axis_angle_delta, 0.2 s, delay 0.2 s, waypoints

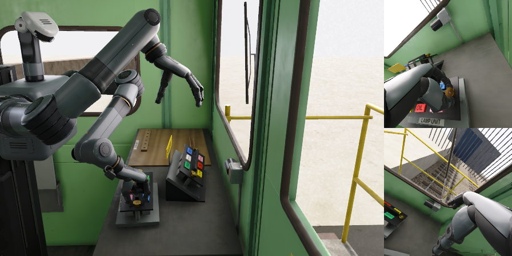R 562 -153 413, 0 0 -100, 100 0 0, 96, tips 17 -13 122, 29 106 123, 6 107 125, -18 107 121. L 429 -178 83, 0 1 -100, -82 -58 -1, 8, tips 15 -28 123, 25 -63 124, 6 -44 72, -13 -40 64. Base. Camera 655 -1095 639, -5 95 -31, 100 6 1

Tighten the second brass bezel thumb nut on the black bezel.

right position: 0.1 0.1 -0.1; rotation: -1.00 0.01 -0.05 0.1
left position: 0.4 0.0 0.0; rotation: 0.00 0.01 -1.00 44.0; gripper: 0.0; thumb: 0.6 -2.4 -0.8; index: -0.2 2.2 -0.9; middle: 0.0 0.0 -0.5; ring: 0.0 0.0 -0.5
base: 0.0 0.0 0.0
